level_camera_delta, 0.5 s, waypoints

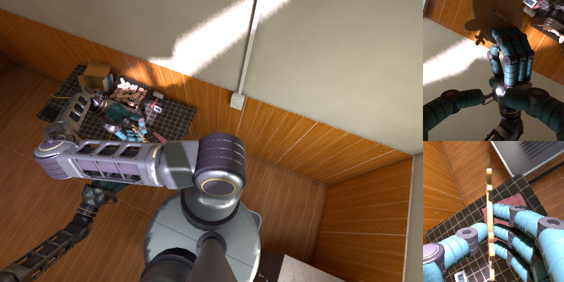R -403 1144 499, 52 84 -16, -72 33 -61, 1, tips 0 -22 231, 37 8 233, 0 8 234, -37 8 234. L -474 1054 310, 34 4 94, -85 45 29, 30, tips 0 31 208, 37 -162 209, 0 -28 210, -37 -162 209. Camera 1363, 0 93 37, 100 0 0

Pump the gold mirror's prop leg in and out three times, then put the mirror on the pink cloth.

R499500501500500500499t500522491i500489495m500487494r500488494 L500500500500500500499t500499500i500497497m500500501r500497497
